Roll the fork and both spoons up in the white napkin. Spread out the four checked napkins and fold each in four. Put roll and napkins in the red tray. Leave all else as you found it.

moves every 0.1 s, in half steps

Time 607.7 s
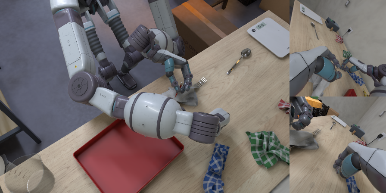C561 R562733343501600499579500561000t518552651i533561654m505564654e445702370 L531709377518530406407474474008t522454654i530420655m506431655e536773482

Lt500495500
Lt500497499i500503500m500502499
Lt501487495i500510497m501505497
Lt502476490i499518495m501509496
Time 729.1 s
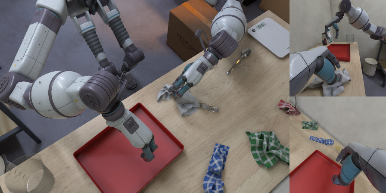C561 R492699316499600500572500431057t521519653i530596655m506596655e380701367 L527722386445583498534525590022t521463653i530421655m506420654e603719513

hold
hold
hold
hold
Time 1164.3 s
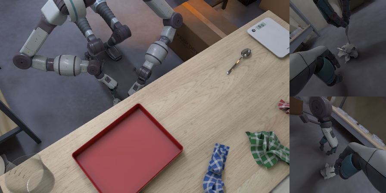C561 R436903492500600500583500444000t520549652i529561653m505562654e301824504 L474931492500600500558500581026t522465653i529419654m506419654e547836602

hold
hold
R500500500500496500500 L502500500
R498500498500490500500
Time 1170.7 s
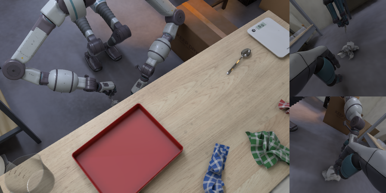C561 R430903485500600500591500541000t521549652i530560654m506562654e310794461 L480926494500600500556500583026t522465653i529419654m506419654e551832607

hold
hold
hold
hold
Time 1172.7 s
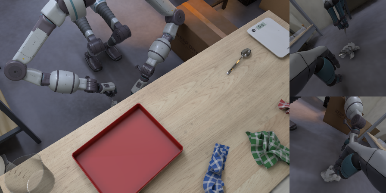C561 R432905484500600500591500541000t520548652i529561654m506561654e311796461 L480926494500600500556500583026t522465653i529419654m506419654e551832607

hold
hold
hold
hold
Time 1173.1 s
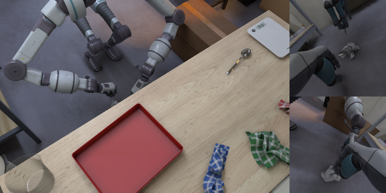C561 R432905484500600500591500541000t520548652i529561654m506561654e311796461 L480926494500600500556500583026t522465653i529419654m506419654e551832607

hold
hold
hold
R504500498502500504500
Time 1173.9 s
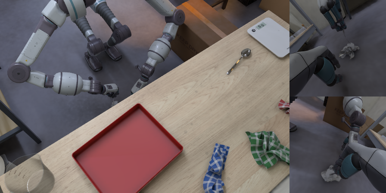C561 R435905482492600504591506541000t520548652i529561654m506561654e315799459 L480926494500600500556500583026t522465653i529419654m506419654e551832607

R521500488507500513500
R523502490507500513500
R523502488507500513500
R523502488507500513500
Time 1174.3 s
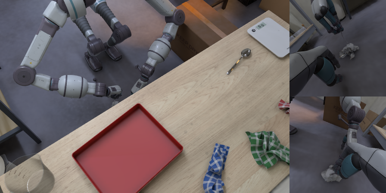C561 R439905480483598509590512541000t520548652i529561654m505561654e323803457 L480926494500600500556500583026t522465653i529419654m506419654e551832607

R523502488507500513500
R519504492507500513500
R515504493505500509500
R507504495502500504500
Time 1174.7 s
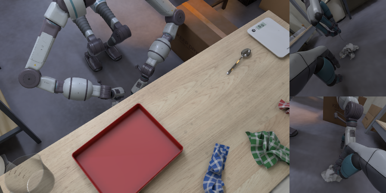C561 R443906478476596513589517542000t520548652i529561654m505560654e330806454 L480926494500600500556500583026t522465653i529419654m506419654e551832607

R502502498
hold
hold
hold
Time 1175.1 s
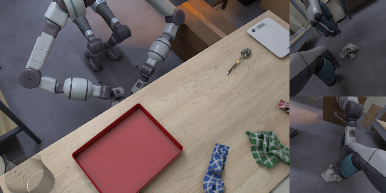C561 R443906478476596513589517542000t520548652i529561654m505560654e330807454 L480926494500600500556500583026t522465653i529419654m506419654e551832607

Lt501500500i500498501
Lt521491500i501486502m500491503
Lt550469489i503451496m499472506
Lt560447470i506423479m500432498
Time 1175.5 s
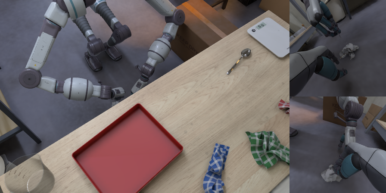C561 R443906478476596513589517542000t520548652i529561654m505560654e330807454 L480926494500600500556500583035t560447649i531385655m505398660e551832607

Lt540433452i507426467m500407472
Lt505436447i505454469m501431471
Lt485457466
Rt502509497i500494498 Lt496485485i500496495
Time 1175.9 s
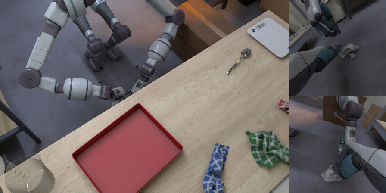C561 R443906478476596513589517542000t520548652i529561654m505560654e330807454 L480926494500600500556500583034t579375592i537324621m506316632e551832607

Rt502508497 Lt496502504i495514514m500511508
Ri500495498 Lt496521515i488552534m499557524
Rt501508497i500495498 Lt481537518i488590534m500610501
Lt467549508i495590517m503609454
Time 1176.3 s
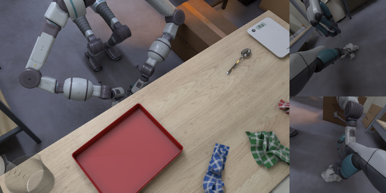C561 R443906478476596513589517542000t521548652i530560654m505560654e330807454 L480926494500600500556500583000t566402610i524394658m505408648e551832607

Ri500496498 Lt462547494i501565499m504564443
Rt501507497 Lt471534490m502518464
Lt484518496m500504489
Lt491503495i500503499m500501493
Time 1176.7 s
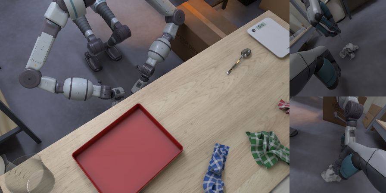C561 R443906478476596513589517542000t521548651i530560654m505560654e330807454 L480926494500600500556500583000t532445603i526437655m508447597e551832607

Lt497501498i500503499
Rt501508498 Lt498501498
Ri500495498 Lt499500498
Rt501509498 Lt500500498i500502499
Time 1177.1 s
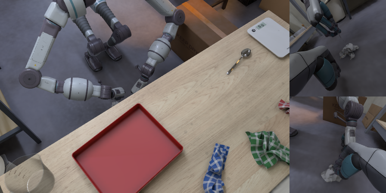C561 R443906478476596513589517542000t521548652i531560654m505560654e330807454 L480926494500600500556500583000t530446601i526439654m508446593e551832607

Ri499495498
hold
Li500499501
Rt502509498i499494498
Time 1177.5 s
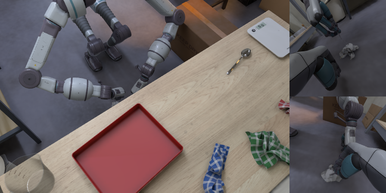C561 R443906478476596513589517542000t521548652i530561654m505560654e330807454 L480926494500600500556500583000t530445600i526440654m508446593e551832607

hold
hold
Ri499493497
Rt502510497
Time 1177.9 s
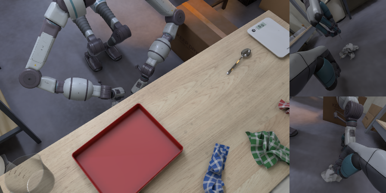C561 R443906478476596513589517542000t521548652i530561654m505561654e330807454 L480926494500600500556500583000t530445600i526440654m508446593e551832607

hold
hold
hold
hold
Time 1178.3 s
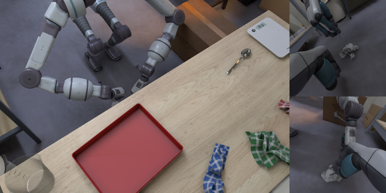C561 R443905478476596513589517542000t521548652i530561654m505561654e330807454 L480926494500600500556500583000t530445600i526440654m508446593e551832607

Lt499499509i499490503m500500505
Lt497508533i499469505m499496524
Lt494537550i498448502m498471550
Lt493565540i503444497m498434553
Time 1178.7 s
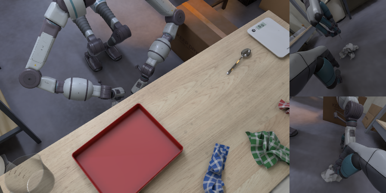C561 R443906478476596513589517542000t521548652i530561654m505561654e330807454 L480926494500600500556500583029t525466645i524403659m507431634e551832607

Lt495558518i505460495m499438533
Lt498530501i505477495m500459509
Rt502509497 Lt499511497m500480500
Ri500494498
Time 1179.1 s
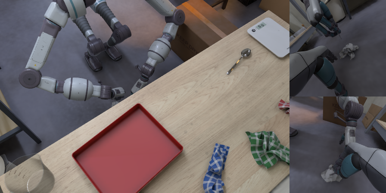C561 R443906478476596513589517542000t521548652i530561654m505561654e330807454 L480926494500600500556500583119t522512652i530372654m506373655e551832607

Rt501508497
hold
hold
Rt502509497
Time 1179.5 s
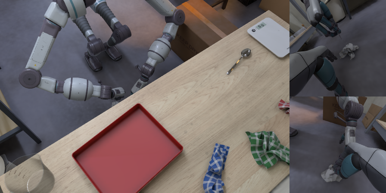C561 R443906478476596513589517542000t521548652i530561654m505561654e330807454 L480926494500600500556500583119t521514652i530372654m506370655e551832607

Ri499494497
Rt502510497i499493497 Le493506505
Le482516516
Le472524523
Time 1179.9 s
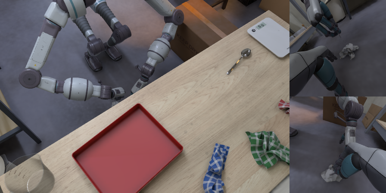C561 R443906478476596513589517542000t521548652i530561654m505561654e330807454 L480926494500600500556500583119t521514652i530372654m506370655e550833608

Le468528525
Le466528525
Le464528525
L498500502500498500500t500491502i500503501m500503500e468522523
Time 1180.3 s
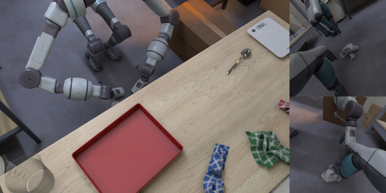C561 R443906478476596513589517542000t521548652i530561654m505561654e330807454 L480926494500600500556500583119t521514652i530372654m506370655e543839614

L500500504500496504500t500487502i500507501m500506500e480512518
L500498502499492508500t500485501i500510500m500509500e493504515
L500498504499490510500t500488500i500508499m500510500
L498498504499490510500t500490500i500504498m500511500
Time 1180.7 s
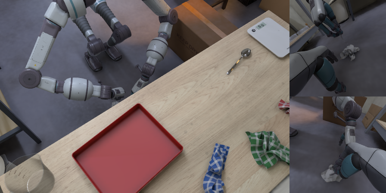C561 R443906478476596513589517542000t521548652i530561654m505561654e330807454 L480925495494600500551504586093t522496653i530384655m506381654e540840617

L498498504497488512500t500490500i500504499m500511500
L495498506497486514500t500489500i500507500m500511500
L495498508498486516500t500489500i500510500m500511500
L494498503498486516500t500490500i500511500m500511500
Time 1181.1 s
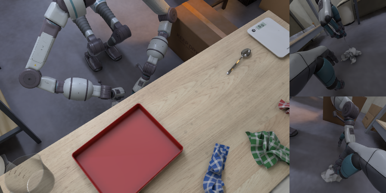C561 R443906478476596513589517542000t521548652i530561654m505561654e330807454 L479925496485599497543509590072t522485653i529391655m506394654e539841622

L494498503498484518500t500491500i500511500m500511500
L493498505498482518500t500492500i500511500m500511500
L495498506498482518500t500492500i500511500m500511500
L493498505496482520500t500492500i500511500m500511500
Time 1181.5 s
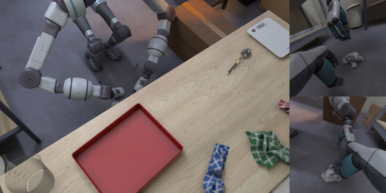C561 R443906478476596513589517542000t521548652i530561654m505561654e330807454 L477924497471596493528515595044t522473653i529407655m506410655e537841626

L491500507496482522500t500492500i500510500m500506500
L491500507498480522500t500498500i500505500m500505500
L491500505498478522500t500497500i500505500m500504500
L491500505498478522500i500502500m500501500
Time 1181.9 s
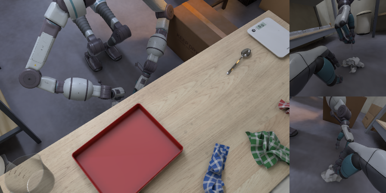C561 R443906478476596513589517542000t521548652i530561654m505561654e330807454 L474923498458590487511520597031t522468653i529416655m506417655e534842632

L491500505496478522500t501491498i500506499m500503499
L491500505496478522500t500499500i500502500m500501500
L489500507498478524500
L489500505498478524500
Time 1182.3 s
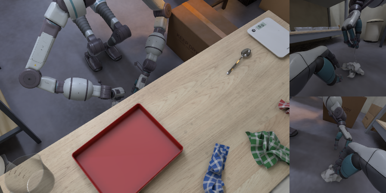C561 R443906478476596513589517542000t521548652i530561654m505561654e330807454 L472923498446581478492522597027t522465653i529418654m506418654e529843637

L487502505496478524500
L487502505496478524500
L487502505498478524500
L488500503498478524500
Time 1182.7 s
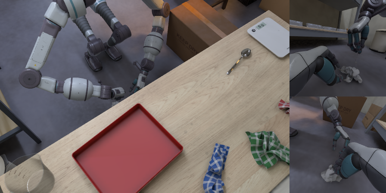C561 R443906478476596513589517542000t521548652i530561654m505561654e330807454 L469922499437570467473520594027t522466653i529418655m506418655e527844641

L486500503498478524500
L487502505498478524500
L485504505496478524500
L488502501496478522500
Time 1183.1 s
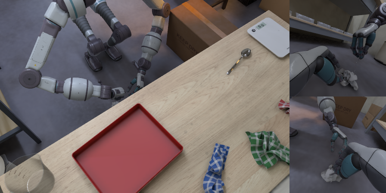C561 R443906478476596513589517542000t521548652i530561654m505561654e330807454 L466922499432558455455516588027t522466653i529418655m506418655e527843641

L486502501498478522500
L484502500498478522500
L486502501498480522500
L486504499498480522500
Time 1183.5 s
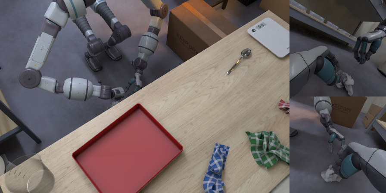C561 R443906478476596513589517542000t521548652i530561654m505561654e330807454 L463922499431546444440508580027t522466653i529418655m506418655e523845642

L486504499498480520500
L482504496498480520500
L478504494498480522500
L477506490496478524500
